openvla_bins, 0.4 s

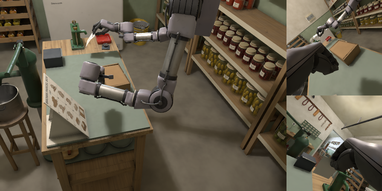R -317 -408 1551, -82 45 35, -56 -60 -56, 0, tips 14 40 123, 21 50 125, 5 52 125, -12 43 56, -28 40 51. L -208 -59 1190, -2 63 78, 3 78 -63, 0, tips 15 -41 125, 21 -51 126, 5 -49 125, -11 -40 62, -27 -39 56. Base. Camera 1726, 6 -75 -66

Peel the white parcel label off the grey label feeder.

128 128 128 128 128 128 0 128 128 128 128 128 128 128 128 128 128 128 128 128 128 128 128 128 128 128 128 128 0 128 128 128 128 128 128 128 128 128 128 128 128 128 128 128 111 142 115
